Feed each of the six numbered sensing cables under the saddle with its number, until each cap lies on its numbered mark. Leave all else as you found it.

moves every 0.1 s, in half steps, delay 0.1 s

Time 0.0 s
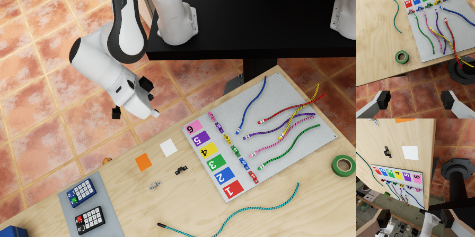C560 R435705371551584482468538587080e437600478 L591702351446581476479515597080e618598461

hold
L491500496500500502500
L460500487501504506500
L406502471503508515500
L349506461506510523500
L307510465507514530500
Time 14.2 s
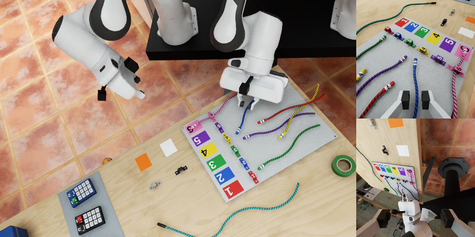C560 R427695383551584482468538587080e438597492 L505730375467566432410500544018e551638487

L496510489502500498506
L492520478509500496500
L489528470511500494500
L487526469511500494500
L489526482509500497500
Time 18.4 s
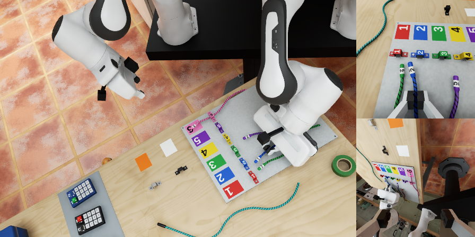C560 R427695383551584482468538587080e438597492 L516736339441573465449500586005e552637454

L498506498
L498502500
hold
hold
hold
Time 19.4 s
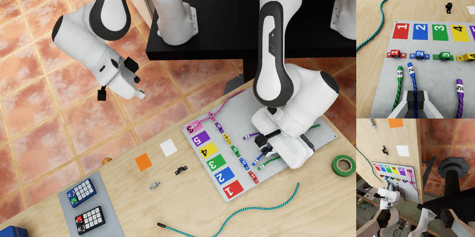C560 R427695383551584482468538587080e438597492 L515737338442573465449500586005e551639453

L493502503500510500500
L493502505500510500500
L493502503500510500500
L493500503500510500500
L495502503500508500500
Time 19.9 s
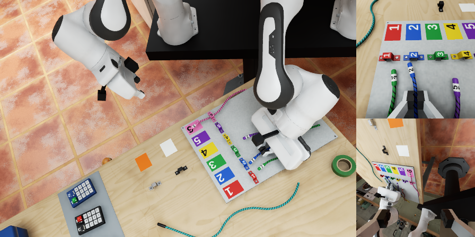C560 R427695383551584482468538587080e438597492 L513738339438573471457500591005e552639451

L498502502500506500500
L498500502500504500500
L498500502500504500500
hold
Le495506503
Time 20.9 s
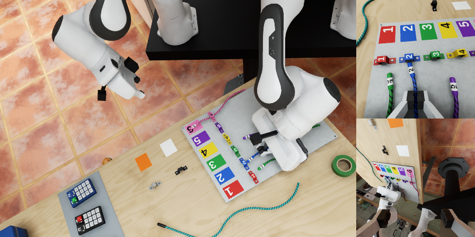C560 R427695383551584482468538587080e438597492 L512738340437573474462500593005e551639451

hold
L496498497501500496500
L491496494503500494500
L485496493
L482498489
L477500484
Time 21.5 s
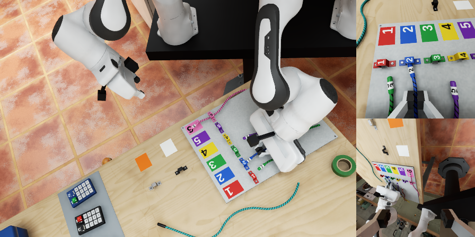C560 R427695383551584482468538587080e438597492 L511738339439575475462500593005e551640451

L471500481
L473500479
L477498482498500500510
L486500489
R500500500
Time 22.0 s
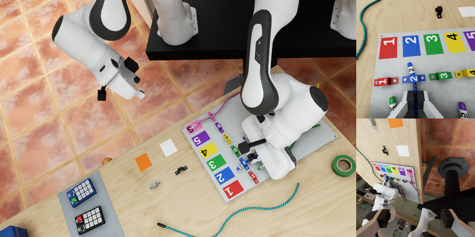C560 R427695383551584482468538587080e438597492 L504738334439576475462500593005e550645448

hold
hold
hold
hold
hold
L502478500499500504509e503488507
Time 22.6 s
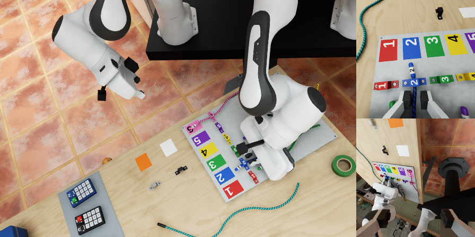C560 R427695383551584482468538587080e438597492 L503738333439575475462500593015e549645448

L508458503496500509500e510472512
L517448517493502517500e522452516
L529458534492506523500e529442517
L543472554495510519500e535438520
L552492572498516512500e539440523
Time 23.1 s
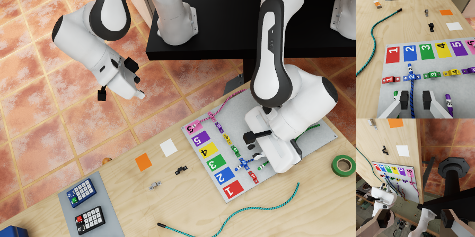C560 R427695383551584482468538587080e438597491 L508727339429565473465501594024e556632452

L555502581499518506500e539444523
L551508576502516502500e535454520
L534510551503510496500
L512512523504506491500
L501510508
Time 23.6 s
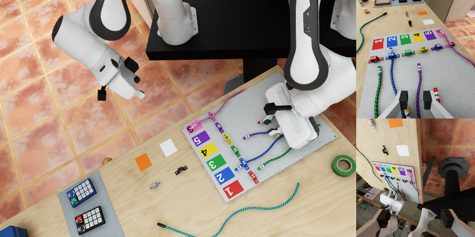C560 R427695383551584482468538587080e438597492 L520728356424563481476501597024e562623457

L501506504503502494500
hold
hold
L500502500
hold
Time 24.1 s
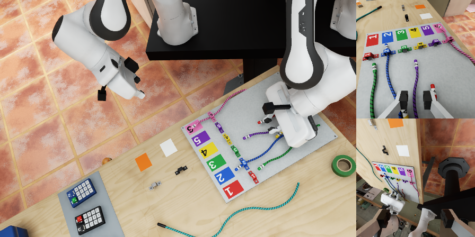C560 R427695383551584482468538587080e438597492 L520729357426565483478500597024e562623457

hold
hold
L492508499501502494496
L486520498502502490500
L478528496502504488500
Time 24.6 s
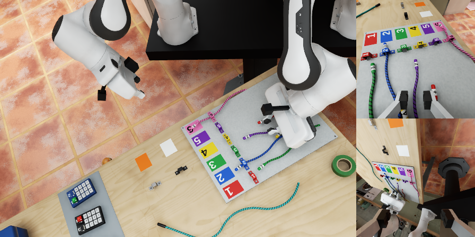C560 R427695383551584482468538587080e438597492 L518731357429568485479500598024e560625457

L481532495502504486500
L487526496
L494520499501500496500
L498514500e489514502
L498508500
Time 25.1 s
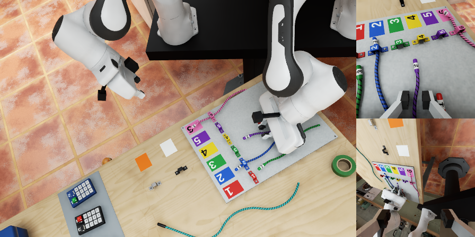C560 R427695383551584482468538587080e438597492 L515738356433573487480499598020e556631456

hold
hold
L500500500500500500480
hold
L500500500
hold
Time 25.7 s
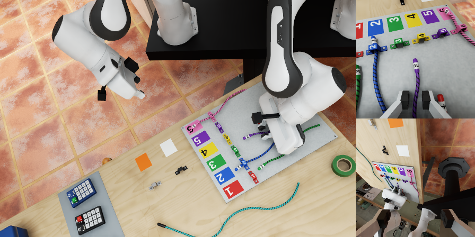C560 R427695383551584482468538587080e438597492 L515738356433573487480500598020e555631456

hold
hold
hold
hold
L502486500497500506500
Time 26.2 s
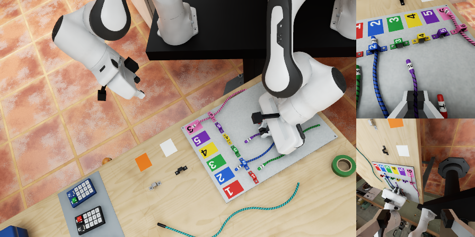C560 R427695383551584482468538587080e438597492 L515738356433573487480500598005e555631456

L501472504496500511500
L491466515497496516500
L476472532499492516500
L461484550498488512500e511480539
L450496562497486508500e501488549
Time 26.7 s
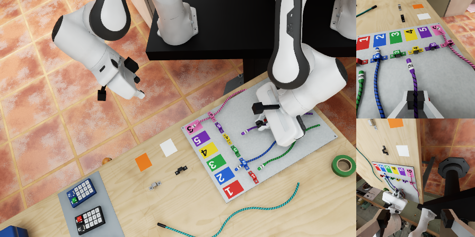C560 R427695383551584482468538587080e438597492 L512731360426565482476500597005e560625459

L443502567499484504500e499494549
L449506560500484502500e497500542
L465512536501490496500e491508527
L479518515504498489500
L490518498504500487500
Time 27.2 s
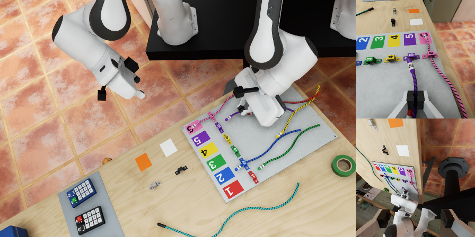C560 R427695383551584482468538587080e438597492 L499734374429566473464500593005e558625470

L494516497504500487500
L494514499504500489500
L496510497503500492500
L498508500501500494500
L500506500501500496500
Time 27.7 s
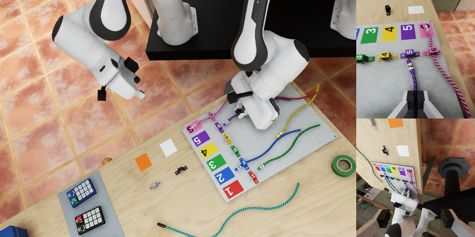C560 R427695383551584482468538587080e438597492 L498737374436573475464500593005e556628469

hold
hold
hold
L490500498500502500500
L482500497500504500500
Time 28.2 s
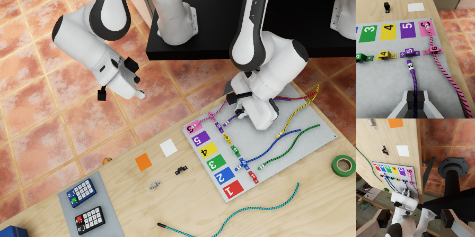C560 R427695383551584482468538587080e438597492 L497737374436573476465500594005e556628469

L481500493
L482500489
L480500486
L478502486
L477502482
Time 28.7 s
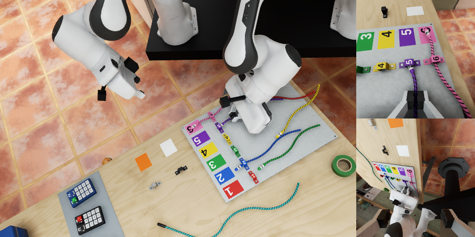C560 R427695383551584482468538587080e438597492 L492738371436573477466500594005e554631467

L473502479e485522495
L475500481e485522495
L478500486500500500510
L488500490
hold
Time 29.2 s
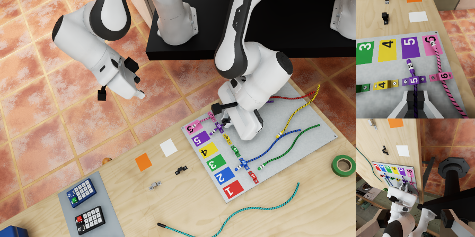C560 R427695383551584482468538587080e438597492 L486738366436574477466500594005e551636466

hold
hold
hold
L500480500
L496462497500498500507
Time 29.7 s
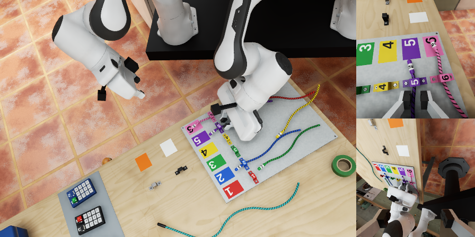C560 R427695383551584482468538587080e438597492 L486737366436574477466500594015e551635465

L476466486500490500500
L456488474500482498500
L448506470500480498500e470550499
L456518474500482498500
L474528485498490500500
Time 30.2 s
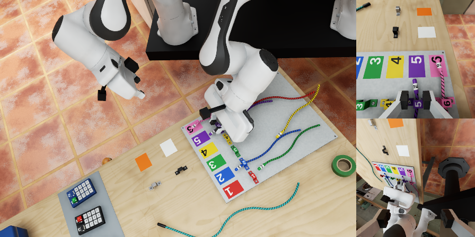C560 R427695383551584482468538587080e438597492 L477733361441575470454500589022e549639465

L491528494
L500520498
L498510500
hold
hold
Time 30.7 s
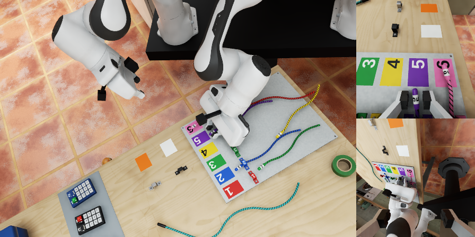C560 R427695383551584482468538587080e438597492 L475738359441574467452500588022e546645464

hold
L500500500500500500478
hold
hold
hold
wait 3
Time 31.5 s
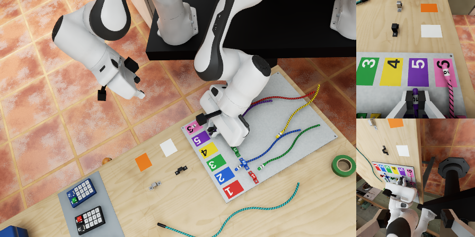C560 R427695383551584482468538587080e438597492 L475738359441574467452500588007e546645464

L492496497
L483494495502500498500
L470496488503502496500
L462498485501502496500
L462502485500502498500
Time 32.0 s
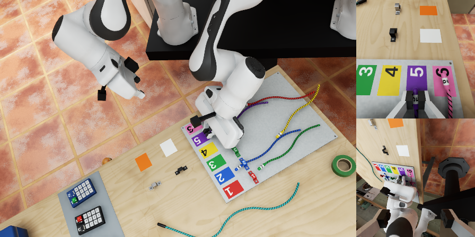C560 R427695383551584482468538587080e438597492 L469737357443576469452500588007e545649461

L467504490500502498511
L483504493
hold
hold
hold
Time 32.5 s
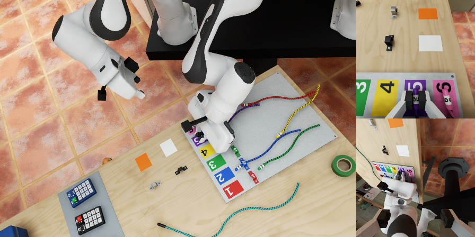C560 R427695383551584482468538587080e438597492 L465738355444577470453500588018e544652460

hold
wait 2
L502476502499500504505e503488509
L506452503496500509500e510470514
L519436505491498517500e520450516
L542444505488494520500e525442519
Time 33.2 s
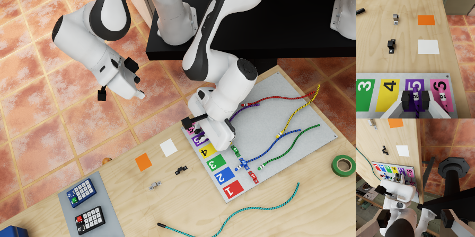C560 R427695383551584482468538587080e438597491 L465732356441574469453500588018e545649461

L569464510491490515500e526442523
L593488513497486508500e528446525
L605500513499486504500e528452523
L605502513500484502500e528456523
L605502515500484502500e528460523
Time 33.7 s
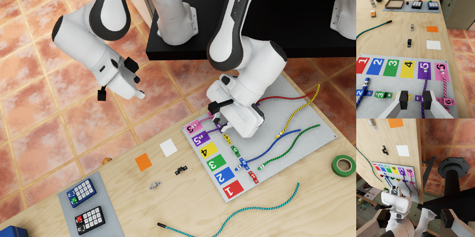C560 R427695383551584482468538587080e438597491 L485724359436564457445500584023e552634468

L605502515500484502500e529462521
L607502513498484502500e529464519
L607502513498484502500e529468517
L607502513500484502500e529470517
L605502513500484502500e528472515
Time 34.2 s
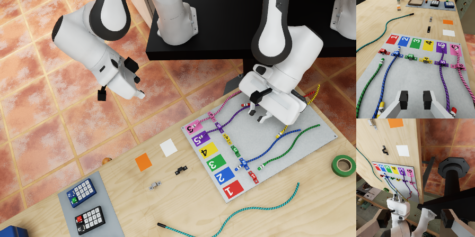C560 R427695383551584482468538587080e438597491 L514724363441561447433500574023e560623474

L603506512500484500500e527476511
L596512509503486496500e520482504
L560520503505490495500e507492493
L523522498507494493500e497502485
L505518497507498493500e494506487
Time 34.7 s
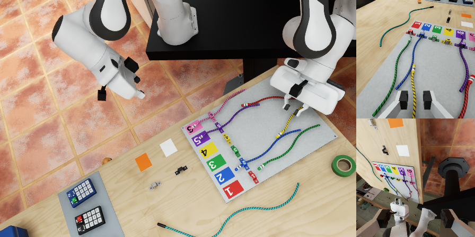C560 R427695383551584482468538587080e438597492 L539727366449562440424500565023e565618476

hold
L502504498502500498500
hold
hold
hold
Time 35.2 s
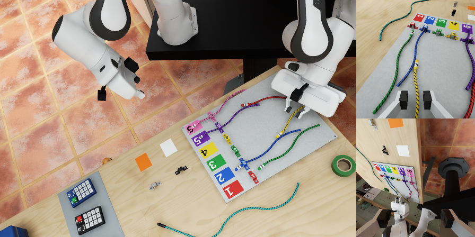C560 R427695383551584482468538587080e438597492 L540729365451565442424500564023e565619474

L495510495503500496500
L490520490507500493500
L488528486510500492500
L489530484510500492500
L492526490507500495500
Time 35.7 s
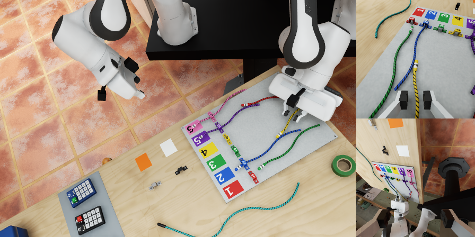C560 R427695383551584482468538587080e438597492 L538734363455571446424500565023e561622469

L497520495505500497500
L500512498
L498508500500500500500
hold
hold
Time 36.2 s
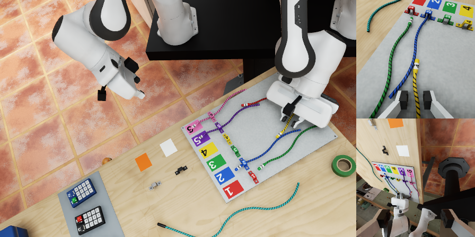C560 R427695383551584482468538587080e438597492 L537738362456573448424500565023e559624467

hold
L502500500500500500476
hold
L500500500
hold
hold
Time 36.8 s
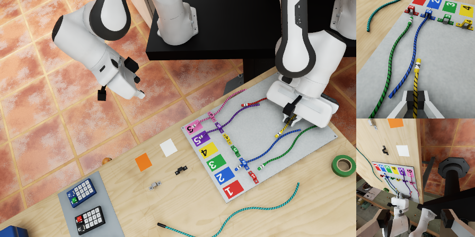C560 R427695383551584482468538587080e438597492 L537738362456573448424500565005e559624467

hold
L500488500
L500468500497500504500
L500442500493500505500e532466516
L500420500493500507500e549454519
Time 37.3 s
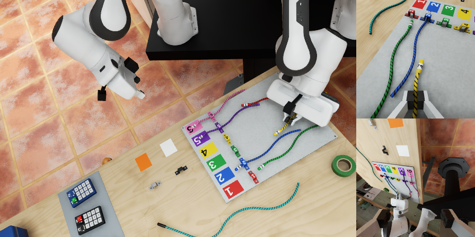C560 R427695383551584482468538587080e438597491 L537735362455572447424500565005e561622468

L496408501493500507500
L496406501490502508500
L481418505490508508500
L464440510490518508500
L445464512493526507500
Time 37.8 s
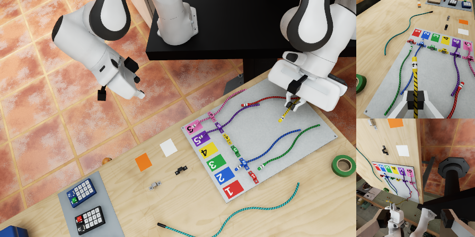C560 R427695383551584482468538587080e438597491 L534710363447564444427500568005e581607471

L436486515495530507500
L435516511498526502500e467518502
L441548502503518494500e428542507
L444572496508510489500e412560505
L455584492510504488500e413566497
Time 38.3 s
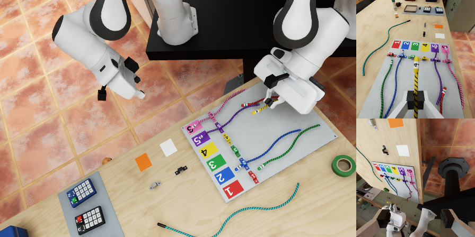C560 R426695383551584482468538587080e438597492 L517714365436563456444500583005e570614471

L459586491509500485500
L459584489509500485500
L465572490506500489500
L477550492
L485528495
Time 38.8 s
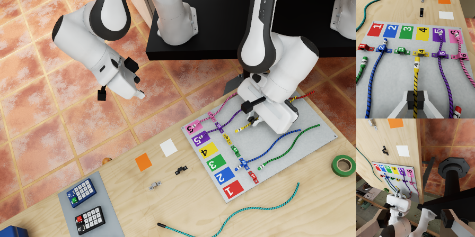C560 R427695383551584482468538587080e438597492 L507733362443573462444500583005e556628468

L492514497e487518502
L496506497
L498504498
L500502498
hold
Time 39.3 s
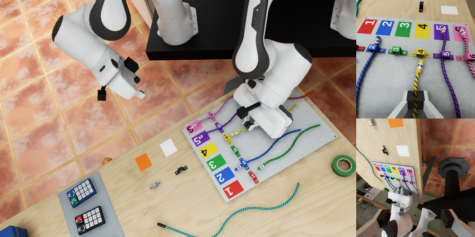C560 R427695383551584482468538587080e438597492 L505737361443573462444500583005e553632467

hold
hold
L493502493
L486502487
L484502487
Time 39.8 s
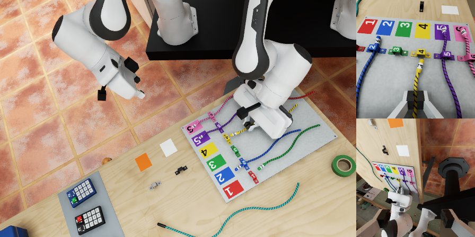C560 R427695383551584482468538587080e438597492 L504737361443573462444500583005e552633467

L483500491
L477502492500498500500
L473502491
L471502493500500500500
L469502490
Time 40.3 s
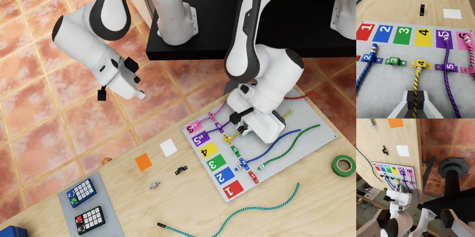C560 R427695383551584482468538587080e438597492 L498738358444573462443500582005e550636465

L469500490e488520498
L475500491500500500510
L487500496
hold
hold
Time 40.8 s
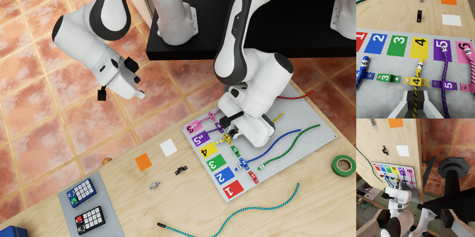C560 R427695383551584482468538587080e438597492 L492738356444574462444500583005e548640464

hold
hold
hold
hold
hold
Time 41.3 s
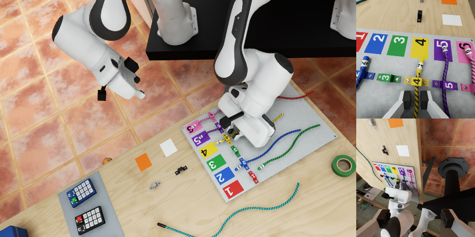C560 R427695383551584482468538587080e438597492 L492738356444573462444500583015e548640464

hold
hold
hold
hold
L502476500497500504505
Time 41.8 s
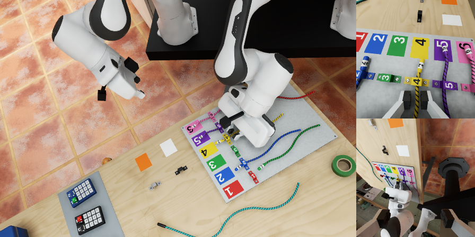C560 R427695383551584482468538587080e438597492 L492738356444573462444500583015e548640464

L506450501495502507500
L521438494492504513500
L542446483491508517500e528458501
L565466465492514513500e525468484
L582488452497518508500e523478461
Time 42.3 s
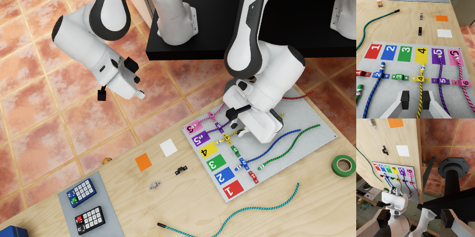C560 R427695383551584482468538587080e438597491 L497727354436566460446500584020e553632465

L591500443499520506500e520486447
L591500443499522506500e518492442
L587504446499520504500e517500440
L581510447500518500500e513510441
L551516464503512494500e501516460
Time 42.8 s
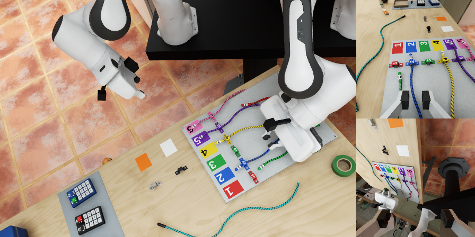C560 R427695383551584482468538587080e438597492 L520725340426561471463500593020e559628452

L519520483504506491500e493518481
L501516496503502492500e491514494
L501508496501500494500
hold
L500502500
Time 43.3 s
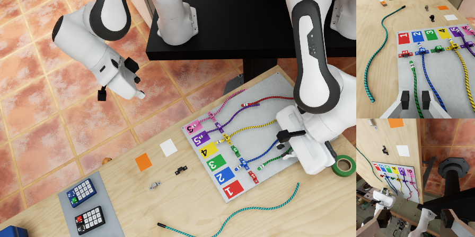C560 R427695383551584482468538587080e438597491 L527729335428566477470500595020e558632446

R500500500
hold
hold
L491508496503500496500
L483520495504502491500
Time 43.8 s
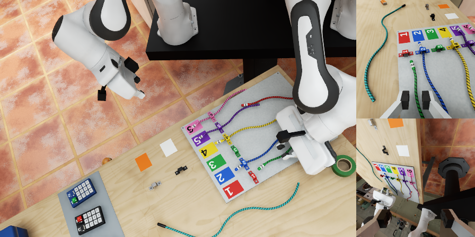C560 R427695383551584482468538587080e438597492 L526730334429567477469500595020e557633446

L475528493504502489500
L477530492504502489500
L485526493502502490500
L492522497
L498514500
